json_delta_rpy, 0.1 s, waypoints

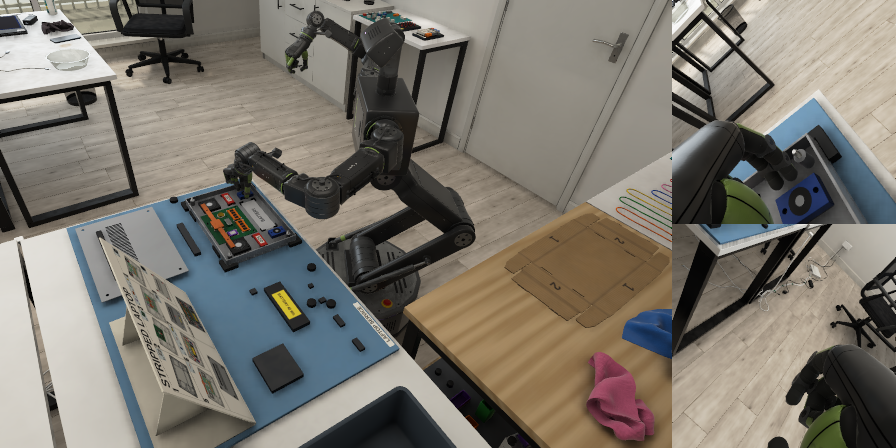R 304 -478 206, 0 0 -100, 76 64 0, 17, tips 17 24 107, 17 70 108, 7 43 74, -10 40 66, -21 39 59. L 488 149 44, 0 0 -100, -46 89 0, 38, tips 14 -19 125, 24 -71 126, 6 -71 126, -10 -42 56, -22 -42 51. Base. Camera 333 1417 954, -10 -76 -64, -99 7 7

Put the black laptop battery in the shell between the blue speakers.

{"right": {"position": {"x": -0.5, "y": 0.5, "z": 0.4}, "rotation": {"roll": -0.1, "pitch": -0.1, "yaw": 0.0}, "thumb": {"thumb_x": -0.3, "thumb_y": -0.2, "thumb_z": 0.6}, "index": {"index_x": 0.8, "index_y": -0.6, "index_z": 0.1}, "middle": {"middle_x": 0.0, "middle_y": -0.7, "middle_z": -1.7}, "ring": {"ring_x": 0.0, "ring_y": 0.0, "ring_z": -0.6}, "little": {"little_x": 0.7, "little_y": 0.1, "little_z": -0.7}}, "left": {"position": {"x": 0.4, "y": -0.5, "z": 24.5}, "rotation": {"roll": 0.1, "pitch": -0.5, "yaw": 0.0}, "grip": 0.37, "thumb": {"thumb_x": 0.0, "thumb_y": -2.3, "thumb_z": 0.0}, "index": {"index_x": 0.0, "index_y": -0.9, "index_z": 0.3}, "middle": {"middle_x": 0.0, "middle_y": 0.1, "middle_z": 0.1}, "ring": {"ring_x": 0.5, "ring_y": 2.1, "ring_z": 4.6}, "little": {"little_x": 0.5, "little_y": 2.1, "little_z": 3.6}}, "base": {"forward": 0.5, "left": -0.2, "turn_left": 0.0}}
